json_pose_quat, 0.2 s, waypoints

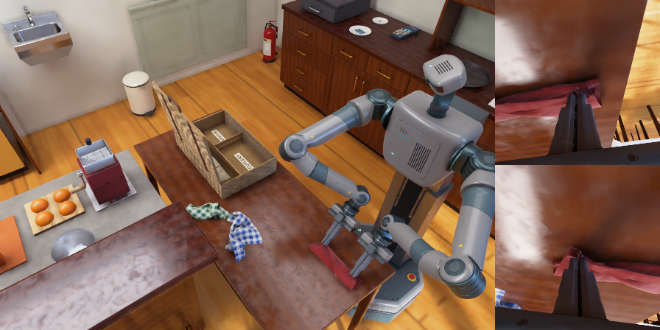R 495 -28 34, 58 0 -81, 0 100 -1, 2. L 504 148 35, 59 0 -81, 0 100 0, 2. Base. Camera 1258 499 1403, -39 -58 -71, -82 57 -1
{"right": {"position": [0.495, -0.028, 0.034], "rotation": [0.307, -0.002, 0.952, -0.003], "gripper": 0.002}, "left": {"position": [0.504, 0.148, 0.035], "rotation": [0.309, 0.000, 0.951, 0.000], "gripper": 0.002}, "base": [0.000, 0.000, 0.000]}

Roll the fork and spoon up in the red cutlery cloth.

{"right": {"position": [0.493, -0.028, 0.028], "gripper": 0.000}, "left": {"position": [0.501, 0.148, 0.034], "gripper": 0.000}}
